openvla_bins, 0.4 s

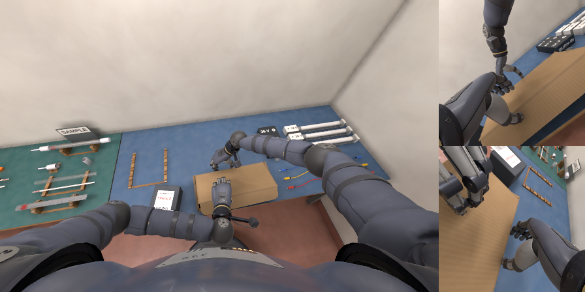R 23 111 829, 23 57 79, -97 15 17, 58, tips 14 11 124, 22 84 125, 4 84 125, -13 85 122, -27 87 109. L 31 199 695, 5 25 97, 1 97 -25, 58, tips 16 -9 124, 21 -81 125, 4 -82 125, -12 -82 121, -28 -84 110. Base. Head 0 56. Camera 1593, 0 -57 -82

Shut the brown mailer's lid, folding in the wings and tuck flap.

128 128 128 128 128 128 160 129 126 129 128 128 128 128 128 128 128 128 128 128 128 128 124 118 144 126 128 128 134 128 126 128 128 128 128 128 128 128 128 128 128 128 128 128 128 128 128 128 128
